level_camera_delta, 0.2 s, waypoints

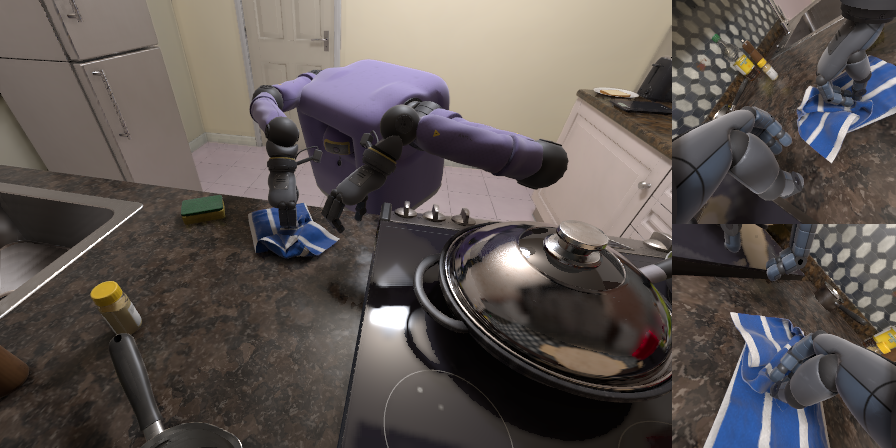R -101 434 570, 0 100 2, -1 2 -100, 0, tips 17 31 106, 26 45 106, 7 45 106. L 28 370 496, 0 100 0, 81 0 59, 37, tips 16 -14 105, 26 -66 107, 7 -66 107. Camera 430, 1 61 79, 100 -1 0

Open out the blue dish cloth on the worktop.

R500500500500500500501t500506500i500496501m500496500 L500500500500500500501t500500500i500500500m500500500
